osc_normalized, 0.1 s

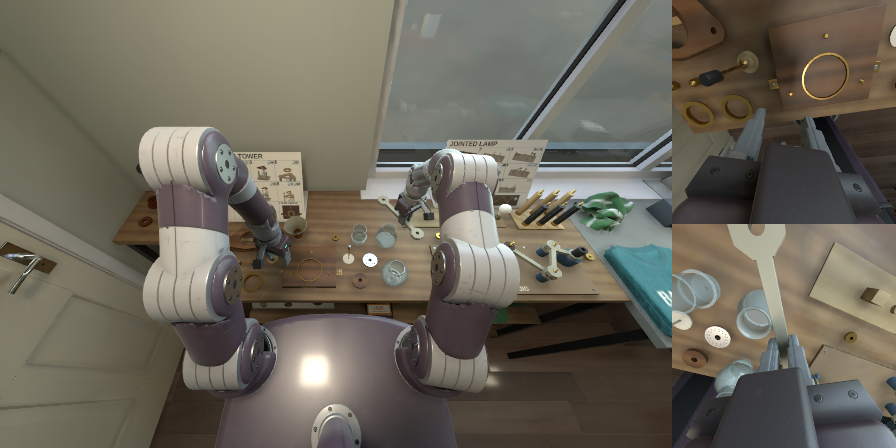R 521 -259 142, 2 -3 -100, 54 -84 4, 14. L 358 188 151, 0 0 -100, -35 -94 0, 50. Base. Head 0 54. Camera 16 0 821, 58 0 -81, 0 -100 0

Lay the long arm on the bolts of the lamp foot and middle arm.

[-0.051, -0.120, 0.001, 0.003, 0.004, -0.136, 0.99, 0.000, 0.000, 0.000, 0.000, 0.000, 0.000, -0.07, 0.000, 0.000, 0.000, 0.000, 0.000]
